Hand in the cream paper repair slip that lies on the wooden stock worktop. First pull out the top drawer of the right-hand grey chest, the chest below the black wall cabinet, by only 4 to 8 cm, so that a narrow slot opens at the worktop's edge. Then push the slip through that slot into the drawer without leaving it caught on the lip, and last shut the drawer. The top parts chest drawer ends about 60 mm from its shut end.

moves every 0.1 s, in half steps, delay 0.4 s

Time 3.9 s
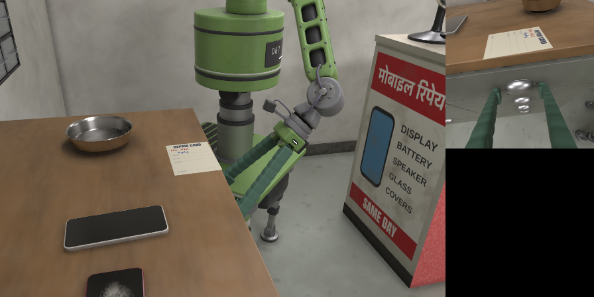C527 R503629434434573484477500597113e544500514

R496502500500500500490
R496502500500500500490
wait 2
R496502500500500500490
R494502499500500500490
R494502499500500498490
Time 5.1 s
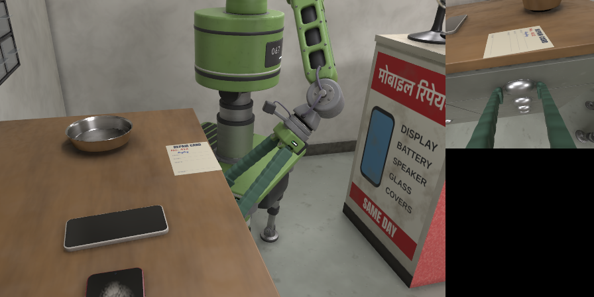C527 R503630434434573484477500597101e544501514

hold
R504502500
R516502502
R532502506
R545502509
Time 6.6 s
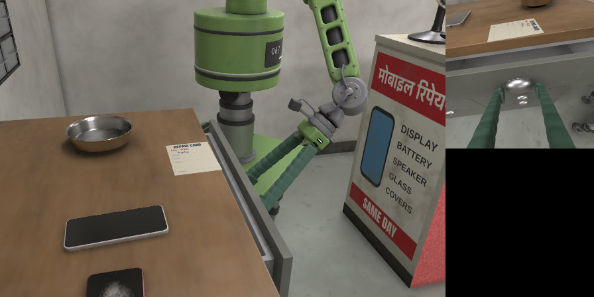C527 R519629438433573485478500597093e553502516

R504504500500498500525
hold
hold
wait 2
R502500500500500500500
hold
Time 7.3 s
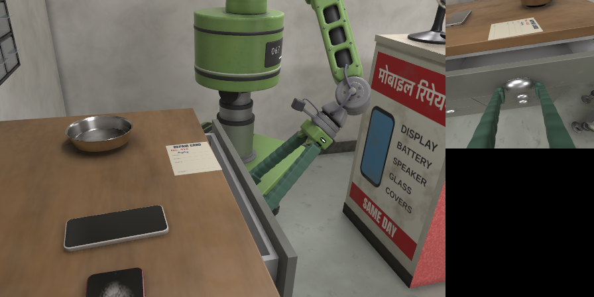C527 R520629438433573485478500597093e554502517

hold
hold
hold
R506490501
R522474504
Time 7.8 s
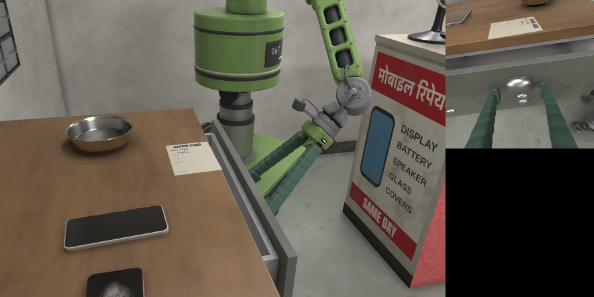C527 R520630438433573485477500597118e554502517

R534450506500500500497
R535430508500500502500
R525414507500500502490
R509402505500500502500
R498396502502500504487
R492396499
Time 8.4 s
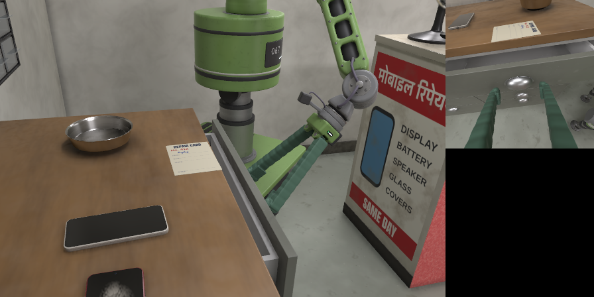C527 R525624439434573484477500597118e557496518

R484400496502502504486
R466406496500502504500
R445426492499500506484
R425452487499498508500
R411480484499500508486
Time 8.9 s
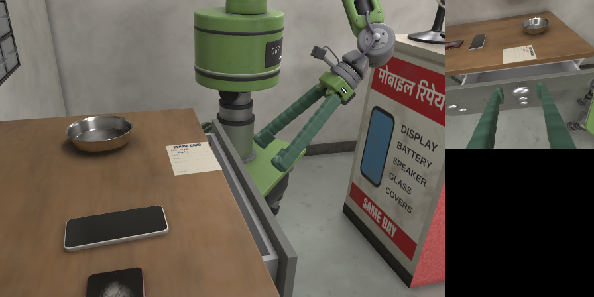C527 R527598440432571483475500597099e558474522

R408500481499500506500
R409512484499498506490
R411516484499498506500
R419516487497498506494
R435514489
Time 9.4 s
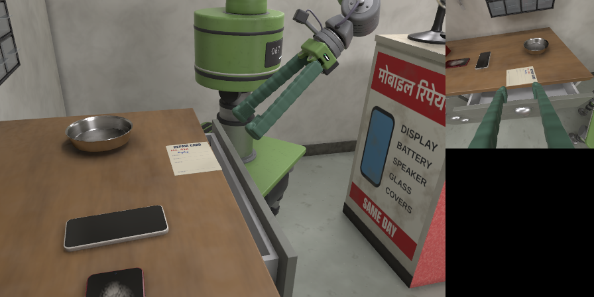C527 R511581437429568481475500597074e549462523

R460508493
R484502496500500502500
R496500500500500502500
hold
hold
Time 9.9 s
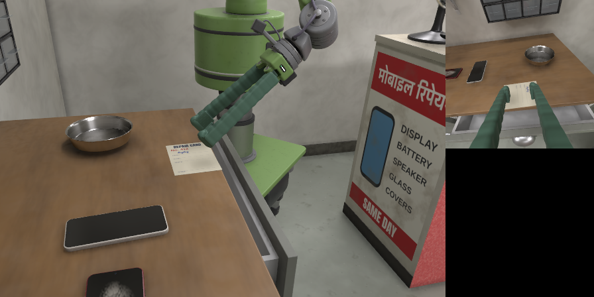C527 R488585433427565480474500597061e538465519

R498526500500502500500
R496552500500504500500
R496556500
R498538500
R500520500
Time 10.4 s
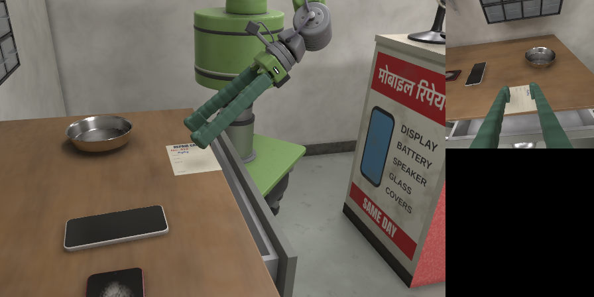C527 R486585433426564480474500597061e537465519

hold
hold
R512506501497500508500
R524504505496500516500
R537504508496502522500
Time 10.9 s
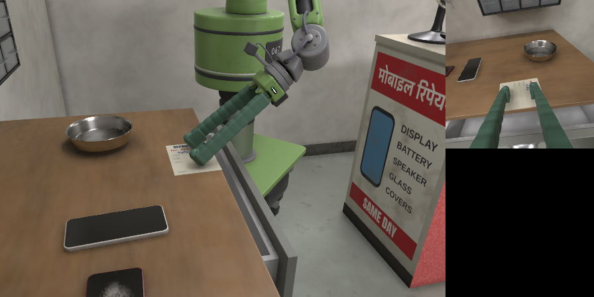C527 R485595433425564482476500597061e537475516

R541504509495502524500
R537504508496500518500
R529506507
R521510506500500500500
R517514506
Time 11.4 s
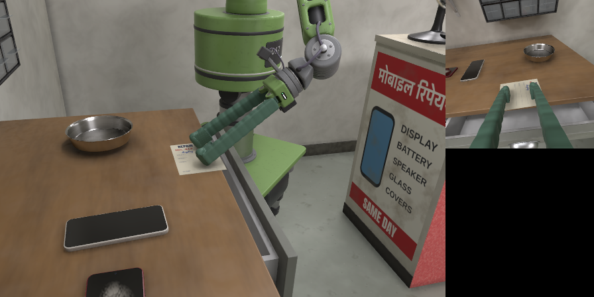C527 R489595433419556481477500597061e543480516

R518522504
R516528504
hold
R498508500
R506498503
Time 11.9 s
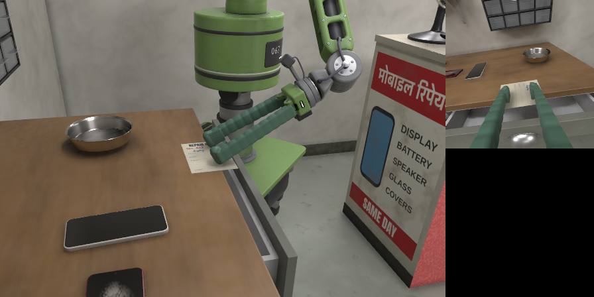C527 R496595435414547480477500597061e549486516

R518492504
R536484506
R549486512500500498500
R565498515501500494500
R577510517503500492500
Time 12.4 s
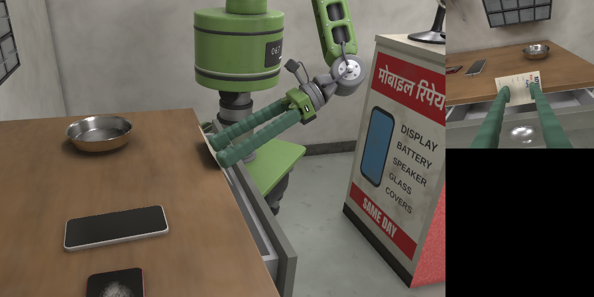C527 R499598436415548480477500597061e551488517

R581522517503502490500
R575538517503502488500
R547560511503500488500
R521576506503500488500
R506572503503500490500
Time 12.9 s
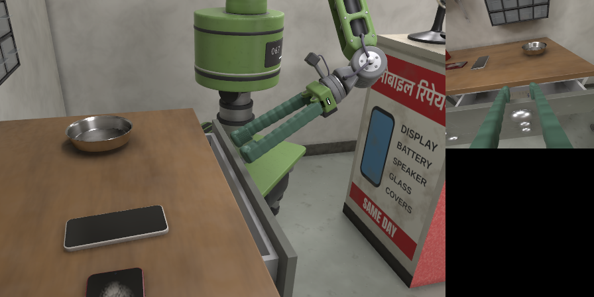C527 R514596439417552480477500597061e559485519

R500554498501500492500
R500526498
R500508500
R500500500500498498500
hold
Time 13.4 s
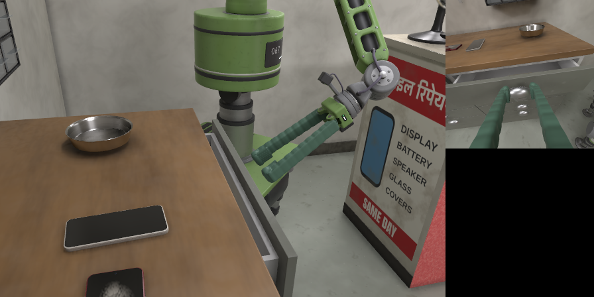C527 R525612442422560482478499597061e563495520

hold
R486500496
R473500493
R459500489
R453500489
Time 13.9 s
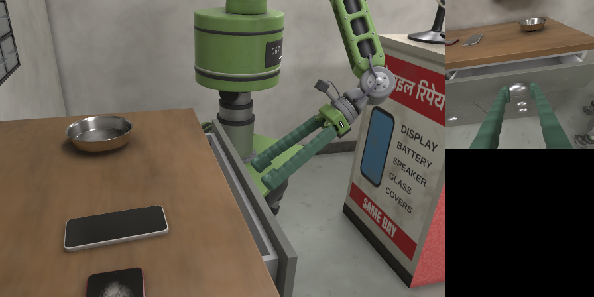C527 R525616442423561482477500597061e563496520

R451502490
R447502490
R447502490
R453502491
R463500492
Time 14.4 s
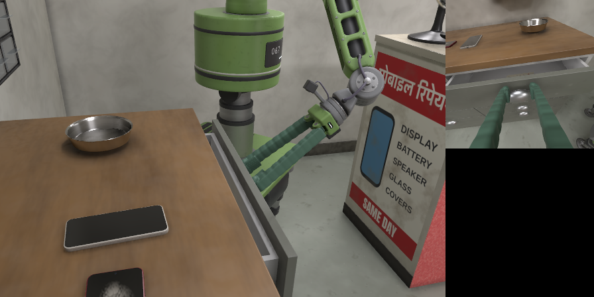C527 R517615440423562482477500597061e558495518

R471500493
R480500496
R488500497
R492500497
hold
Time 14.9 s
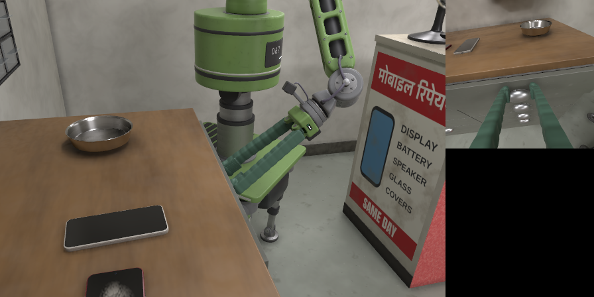C527 R505616437423561482477500597061e551495516

hold
R512488503500500500540
R533472508500500500540
R553454512500500498540
R559440513500500498540
R555426512500500498540
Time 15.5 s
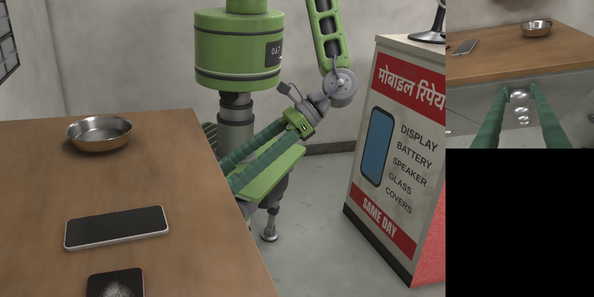C527 R503616437423562482477500597061e549494515

R547422511502502496540
R537432508502502496540
R525450507502502496540
R514474504502502498540
hold
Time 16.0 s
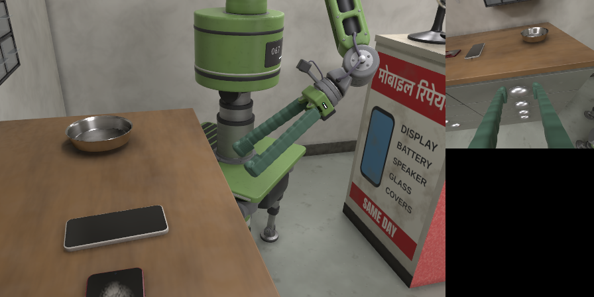C527 R515602440424562481476501597082e556481519

R500500500
hold
hold
hold
hold
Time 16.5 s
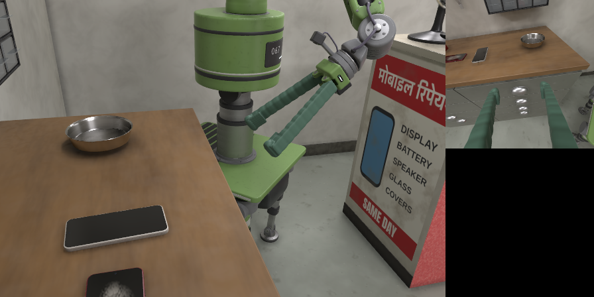C527 R521591441426565483477500597127e558472522

hold
hold
hold
hold
hold
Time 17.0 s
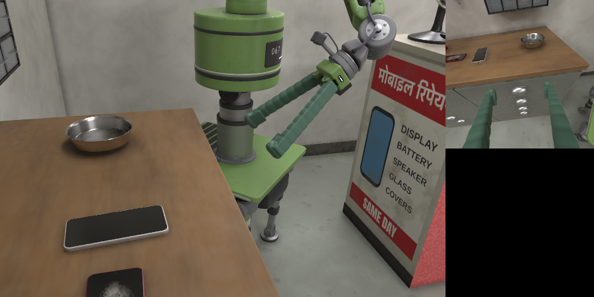C527 R521591441426565483477500597140e558472522

hold
hold
hold
hold
hold
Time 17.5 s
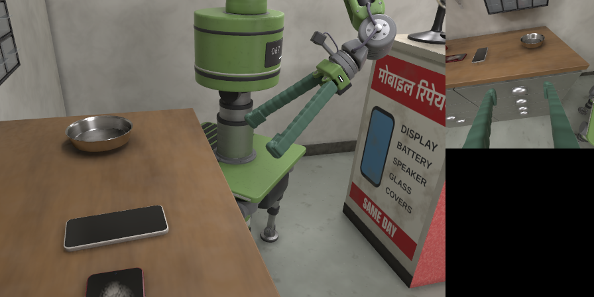C527 R521591441426565483477500597140e558472522

hold
hold
hold
hold
hold
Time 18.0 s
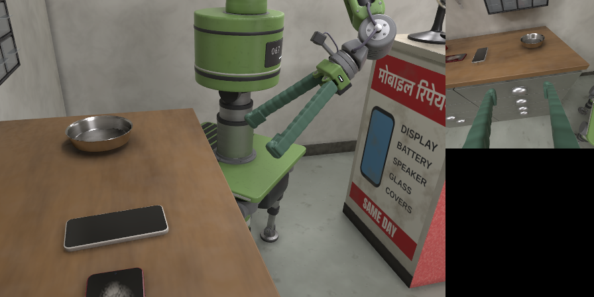C527 R521591441426565483477500597140e558472522

done
